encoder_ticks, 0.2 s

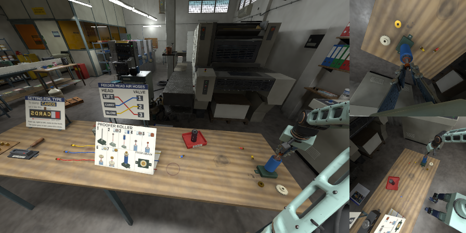R joints 58 31 23 96 -20 36 15, 491 -393 213, 26 -22 -94, 66 75 1, 17. Torso joints 435. Base. Camera 8 145 730, 82 9 -56, 11 -99 0
2703,2397,2308,3142,1823,2463,2223,17,435,0,0,2048

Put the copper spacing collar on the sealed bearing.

2695,2412,2297,3154,1816,2434,2230,0,435,0,0,2048
